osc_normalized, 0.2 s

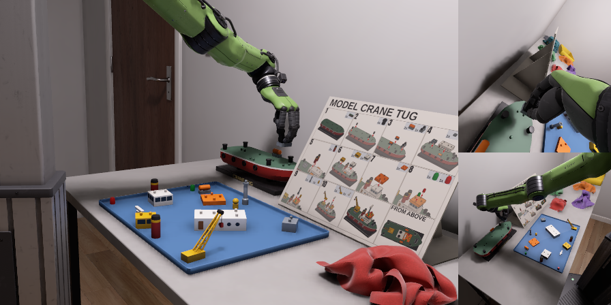R 344 -625 146, -8 0 -100, -90 -43 7, 7, tips 16 35 124, 24 56 125, 8 58 127, -10 43 56. Base. Camera -961 -316 397, 97 -12 -22, -12 -99 2

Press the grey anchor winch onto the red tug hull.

[-0.016, -0.005, -0.032, 0.005, -0.006, -0.014, 1.00, 0.000, 0.000, 0.000, 0.000, 0.000, 0.000, 0.000, 0.000, 0.000, 0.000, 0.000, 0.000, 0.000, 0.000, 0.000]
